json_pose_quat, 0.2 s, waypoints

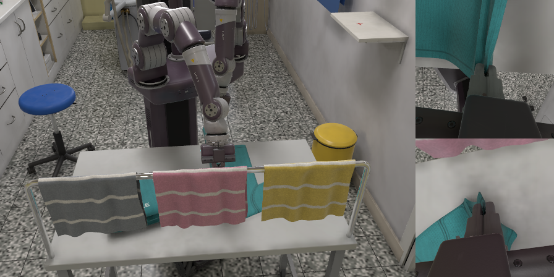R 579 -261 928, 40 -23 -89, -51 -86 -1, 5. L 284 -88 925, -1 -27 -96, -49 -84 24, 4. Base. Camera 1277 -783 1696, -68 47 -57, 57 82 -1
{"right": {"position": [0.579, -0.261, 0.928], "rotation": [0.060, 0.937, -0.256, 0.230], "gripper": 0.005}, "left": {"position": [0.284, -0.088, 0.925], "rotation": [0.133, 0.958, -0.254, 0.031], "gripper": 0.004}, "base": [0.000, 0.000, 0.000]}

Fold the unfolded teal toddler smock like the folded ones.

{"right": {"position": [0.573, -0.271, 0.948], "rotation": [0.064, 0.936, -0.255, 0.234], "gripper": 0.006}, "left": {"position": [0.279, -0.095, 0.946], "rotation": [0.162, 0.954, -0.251, 0.020], "gripper": 0.000}}
